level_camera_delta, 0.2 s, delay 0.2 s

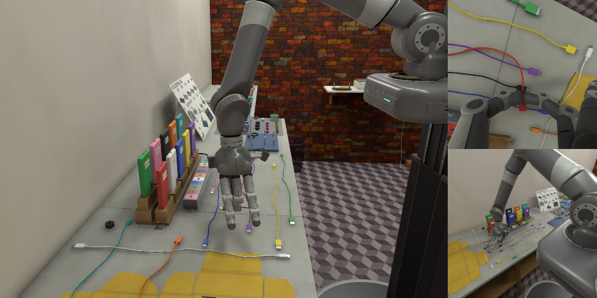R 23 482 849, 4 100 -9, 16 -9 -98, 0, tips 0 -9 158, 30 125 157, 0 10 161, -30 125 157. Base. Camera 1338, 0 34 94, 100 1 0

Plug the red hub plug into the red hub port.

R498495522500562497500t500506496i500502498m500489494r500502498 B500500500
